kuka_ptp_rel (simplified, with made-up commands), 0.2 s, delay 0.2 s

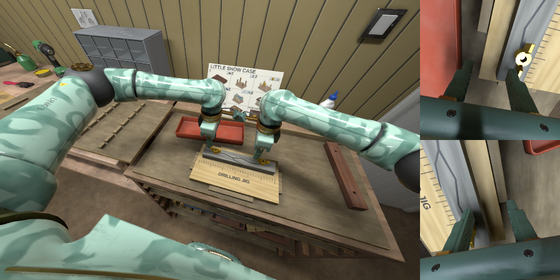R joints 85 19 -87 89 113 -109 14, 491 -56 91, 0 0 -100, 100 1 0, 46. L joints 95 30 -100 96 115 -94 5, 490 122 92, 0 -1 -100, -100 -1 0, 46. Torso joints 333. Base. Head 17 50. Camera 141 23 524, 61 19 -77, 29 -96 0

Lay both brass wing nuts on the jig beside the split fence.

R: PTP_REL {A1 0.04, A2 3.47, A3 -0.88, A4 6.50, A5 -0.07, A6 0.37, A7 2.97}
L: PTP_REL {A1 0.45, A2 -0.39, A3 -0.80, A4 4.31, A5 -0.78, A6 0.41, A7 4.58}
